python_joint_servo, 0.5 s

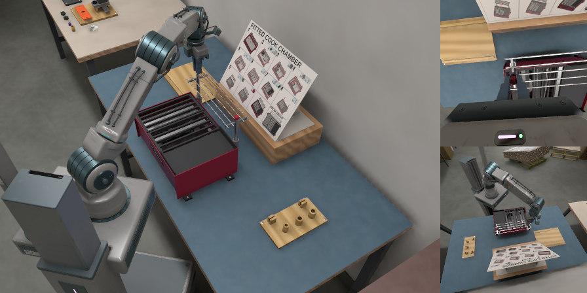R joints 34 44 33 72 -24 72 48, 649 -167 281, -1 -1 -100, -75 -67 1, 14. Torso joints 542. Base. Camera -607 -519 1252, 66 14 -74, 20 -98 0
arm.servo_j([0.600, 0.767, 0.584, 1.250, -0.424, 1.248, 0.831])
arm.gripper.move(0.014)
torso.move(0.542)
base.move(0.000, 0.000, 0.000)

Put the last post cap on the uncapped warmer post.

arm.servo_j([0.598, 0.772, 0.579, 1.261, -0.426, 1.232, 0.835])
arm.gripper.move(0.000)
